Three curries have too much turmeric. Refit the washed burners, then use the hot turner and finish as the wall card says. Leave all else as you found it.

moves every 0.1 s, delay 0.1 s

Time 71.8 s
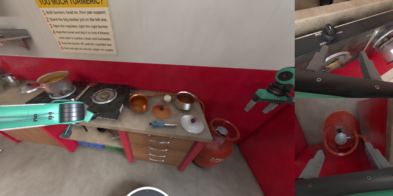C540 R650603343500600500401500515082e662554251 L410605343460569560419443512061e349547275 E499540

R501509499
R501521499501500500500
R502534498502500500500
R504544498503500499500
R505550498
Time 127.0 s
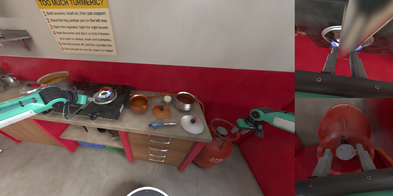C540 R656658343501600509401500515048e661560255 L409604370518566573403500525025e341562257 E499540

L499513499
hold
hold
L500498499
hold
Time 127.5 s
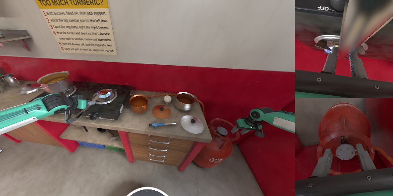C540 R656658343501600509401500515048e661560255 L407611370517565574403500523025e341563256 E499540

hold
hold
L500499500
hold
hold
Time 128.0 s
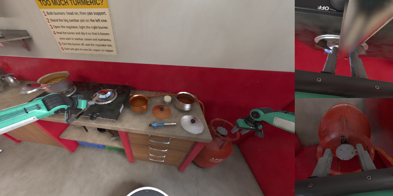C540 R656658343501600509401500515048e661560255 L407610370517565574403499523025e341563257 E499540

hold
hold
hold
hold
hold
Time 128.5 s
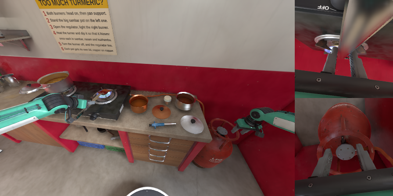C540 R656658343501600509401500515048e661560255 L407610370517565574403500523025e341563257 E499540

hold
hold
hold
hold
hold
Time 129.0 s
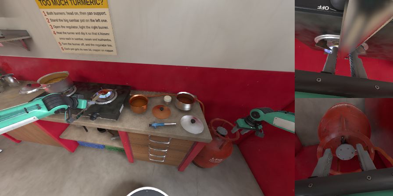C540 R656658343501600509401500515048e661560255 L407610370517565574403500523025e341563257 E499540

hold
hold
hold
hold
hold
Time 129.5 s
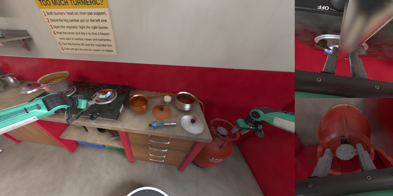C540 R656658343501600509401500515048e661560255 L407610370517565574403500523025e341563257 E499540

hold
hold
hold
hold
hold
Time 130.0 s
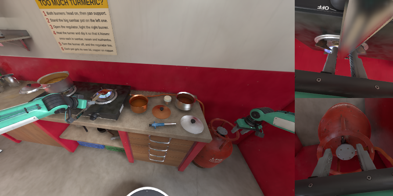C540 R656658343501600509401500515048e661560255 L407610370517565574403500523025e341563257 E499540

hold
hold
hold
hold
hold
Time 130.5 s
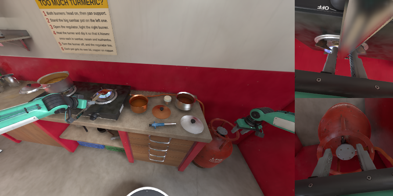C540 R656658343501600509401500515048e661560255 L407610370517565574403500523025e341563257 E499540

hold
hold
hold
hold
hold
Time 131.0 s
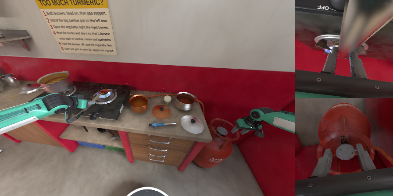C540 R656658343501600509401500515048e661560255 L407610370517565574403500523025e341563257 E499540

hold
hold
hold
hold
hold
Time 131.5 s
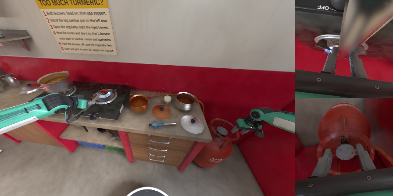C540 R656658343501600509401500515048e661560255 L407610370517565574403500523025e341563257 E499540

hold
hold
hold
hold
hold
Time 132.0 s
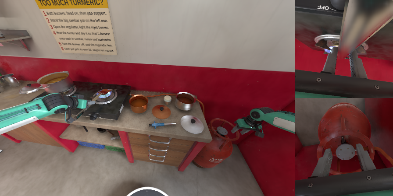C540 R656658343501600509401500515048e661560255 L407610370517565574403500523025e341563257 E499540

hold
hold
hold
hold
hold
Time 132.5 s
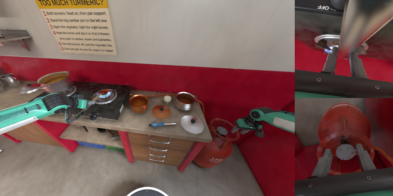C540 R656658343501600509401500515048e661560255 L407610370517565574403500523025e341563257 E499540

hold
L501488498501501499500
L506477497500501499500
L520470494497503501500
L534469492493505502500
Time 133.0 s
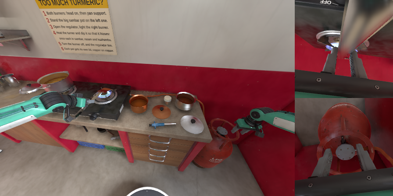C540 R656658343501600509401500515048e661560255 L409605370519565574403500524025e342562258 E499540

L544470491491505503500e511489536
Re500498503 L549474491490506503500e516486542
L551479492489506504500e521485548
L552484495488506505500e527484553
L553487498486507506500
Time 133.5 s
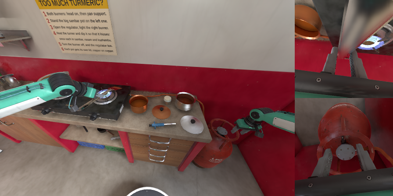C540 R656658343501600509401500515048e661560255 L434591366521579558406500534025e351555281 E499540

L554491500485507506500
L553495502485506507500
L551500503485506507500e549484550
L543510502487505505500e544493540
L533520501491504504500e536503530
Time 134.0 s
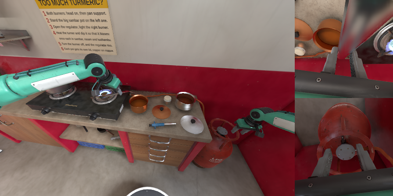C540 R656658343501600509401500515048e661560255 L462589367515594531411500546025e374547308 E499540

L518529500495502502500e522510518
L507532500498501501500
L501533499
L500533499
L499529499
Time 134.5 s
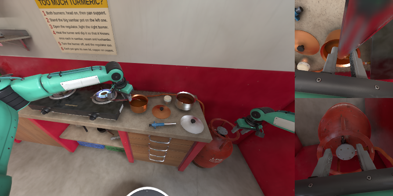C540 R656657342501600509401500515048e661560255 L469603368513596523412500548025e380552313 E499540

L499522499
L499511499
L499503498
hold
hold
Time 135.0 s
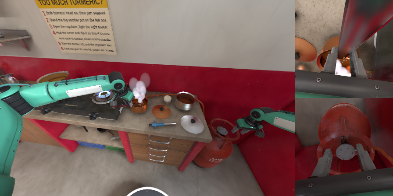C540 R656657342501600509401500515048e661560255 L469613367513596523412500548025e379557313 E499540

hold
hold
hold
hold
hold
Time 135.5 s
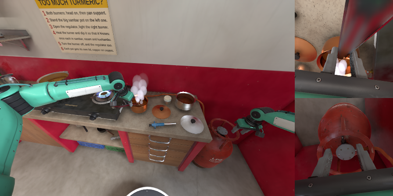C540 R656657342501600509401500515048e661560255 L469613367513596523412500548025e379557313 E499540

hold
hold
L499497499
L499488499
L499476499e501487500
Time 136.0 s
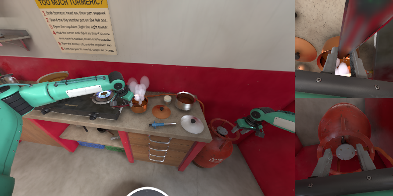C540 R656657342501600509401500515048e661560255 L469613367513596523412500548025e379557313 E499540

L499463499e502479500
L496453499
L485452498504498498500
L472460497508497496500
L458476495512496494500
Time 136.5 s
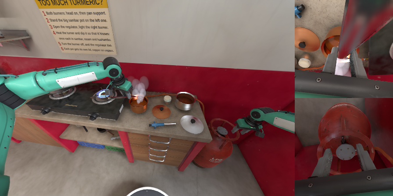C540 R656658342501600509401500515048e660560255 L465592367514595527411500546025e373547307 E499540

L449491495515494493500
L446500497515494493500e454514450
L446502501514494494500e459514449
L448504506512494495500e467514453
L448506511511494495500e475513458
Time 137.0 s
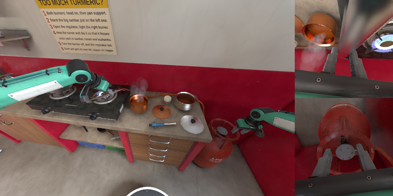C540 R656658343501600509401500515048e661560255 L439589367521583552407500537025e351555282 E499540

L448507516509495497500e481510464
L449507520507495498500
L451508523505495498500
L452509525505495499500
L452509525505495499500
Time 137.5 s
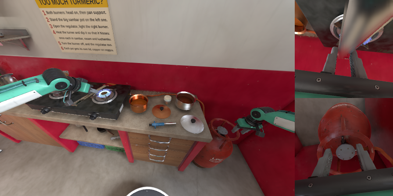C540 R656657343501600509401500515048e661560255 L412593377519574564404500528025e345558268 E499540

L452509525505495499500
L452508525505495499500e499502497
L452508525505496499500e500501500
L452509525504496499500
L453512525504495499500
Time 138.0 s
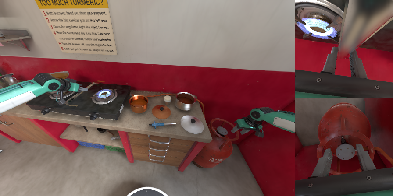C540 R656658343501600509401500515048e661560255 L386599391515568572402500521025e344561265 E499540

L459517526504495499500
L466525525504497499500
L478533521503498500500
L490537515
L498531508e506507512
